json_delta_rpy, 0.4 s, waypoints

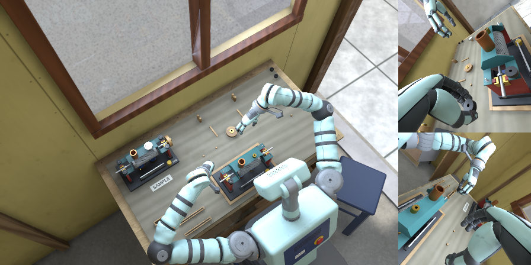R 513 -83 248, 1 1 -100, 7 100 1, 54, tips 12 6 104, 20 72 105, 5 72 105. L 456 156 180, 0 1 -100, -62 78 1, 15, tips 13 -25 104, 20 -53 105, 6 -51 105. Base. Camera 45 435 1609, 37 -22 -90, -55 -83 -3

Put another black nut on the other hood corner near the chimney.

{"right": {"position": {"x": 45.0, "y": -88.0, "z": -20.9}, "rotation": {"roll": -0.2, "pitch": -0.3, "yaw": -3.8}, "grip": 0.66, "thumb": {"thumb_x": -0.1, "thumb_y": 0.3, "thumb_z": 0.0}, "index": {"index_x": 0.0, "index_y": 0.2, "index_z": 0.0}, "middle": {"middle_x": 0.0, "middle_y": 0.2, "middle_z": 0.0}}, "left": {"position": {"x": -14.3, "y": -59.4, "z": 4.6}, "rotation": {"roll": -0.3, "pitch": 0.1, "yaw": -0.1}, "grip": 0.00, "thumb": {"thumb_x": 0.7, "thumb_y": -9.9, "thumb_z": -2.7}, "index": {"index_x": -0.9, "index_y": 5.5, "index_z": -1.7}, "middle": {"middle_x": -0.3, "middle_y": 5.5, "middle_z": -2.1}}, "base": {"forward": -0.1, "left": -0.2, "turn_left": 0.0}}
